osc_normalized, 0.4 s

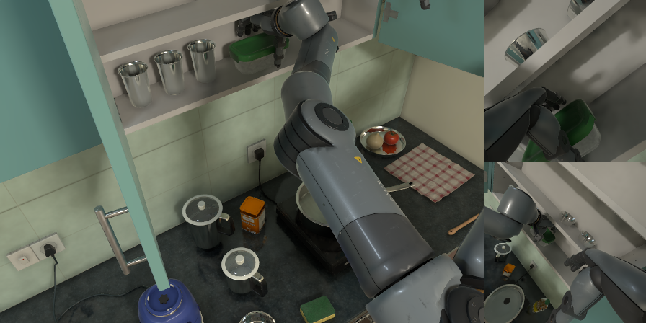R 468 -379 729, 0 0 -100, 100 0 0, 96, tips 17 -13 122, 29 106 124, 6 107 125, -18 107 121. L 723 -238 600, 35 -11 -93, -90 25 -37, 96, tips 17 12 122, 29 -107 123, 6 -107 125, -18 -107 121. Camera 110 483 1093, 52 -52 -68, -74 -67 -6

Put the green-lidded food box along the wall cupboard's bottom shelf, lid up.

[0.000, 0.000, 0.000, 0.000, 0.000, 0.000, -1.00, 0.000, 0.000, 0.000, 0.000, 0.000, 0.000, 0.000, 0.000, 0.000, 0.000, 0.000, 0.000, -0.010, 0.003, 0.017, -0.021, -0.061, -0.001, -1.00, 0.000, 0.000, 0.000, 0.000, 0.000, 0.000, 0.000, 0.000, 0.000, 0.000, 0.000, 0.000]
